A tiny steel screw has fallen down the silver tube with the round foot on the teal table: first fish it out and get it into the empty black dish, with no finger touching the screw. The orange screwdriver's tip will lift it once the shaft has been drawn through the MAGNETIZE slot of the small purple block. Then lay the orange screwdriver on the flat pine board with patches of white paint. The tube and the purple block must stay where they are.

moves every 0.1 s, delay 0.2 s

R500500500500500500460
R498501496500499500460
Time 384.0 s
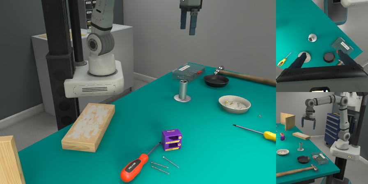C525 R549550500500600500490500600110e475480554

R495503489500498501460
R491507478500495502460
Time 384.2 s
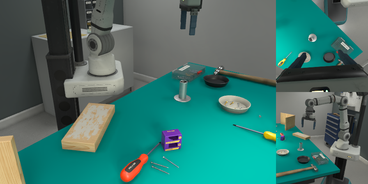C525 R549550500500600500490500600110e475480554

R487510466499492503500
R483512458499491504500
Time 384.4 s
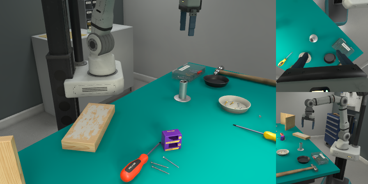C525 R548551497499600500488500599092e475480553

R481514454499490504500
R481515452499489504500
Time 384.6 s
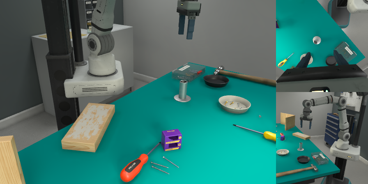C525 R544554489497600500481500598074e476481550

R481515451498489504500
R481514451498490504500
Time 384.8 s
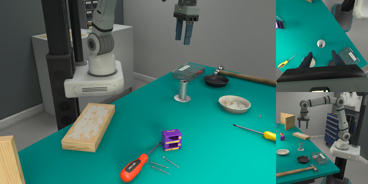C525 R540557479494600499474499596066e478483545

R480514451498490504500
R480514451497489504500
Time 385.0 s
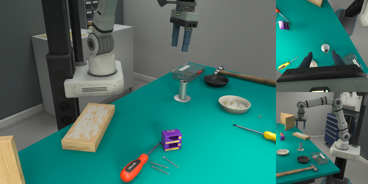C525 R536560468491600497466499594066e480485539

R481514451497489504500
R481514452497489503500
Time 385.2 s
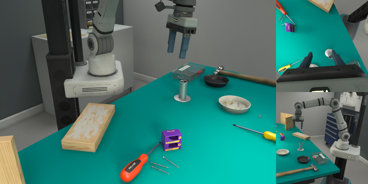C525 R531563457488599496459499591066e482488533

R481515451497489503500
R481514451497489504500
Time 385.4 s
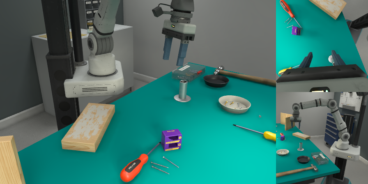C525 R527566447486599493451499587066e483491527

R481514451497490504500
R481515451497490503500
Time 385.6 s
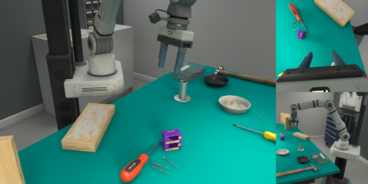C525 R522569436485598490444500583066e484494521

R481514451497489503500
R482514451496489503500
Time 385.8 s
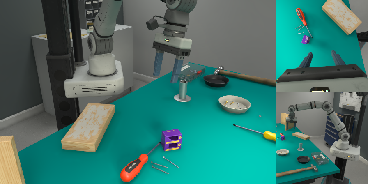C525 R518572425483598487438499578066e484498515

R482515452496489503500
R482516453496490503500
